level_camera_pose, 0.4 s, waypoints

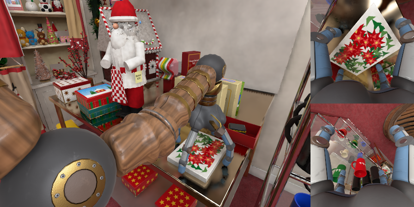R 474 59 -25, 0 100 0, -76 0 65, 195, tips 0 -110 179, 109 0 179, 0 109 179, -109 0 179. L 150 391 452, -1 100 -1, -65 -1 -76, 195, tips 0 120 173, 90 0 179, 0 -122 172, -89 0 179. Camera 412, -1 42 91, 100 2 0
R618515244500600500424500565195t500500500i500500500m500500500r500500500 L538598363499600499435499424195t500500500i500500500m500500500r500500500

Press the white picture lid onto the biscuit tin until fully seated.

L537598363499600499435499424195t500489505i488500500m500512506r513500500
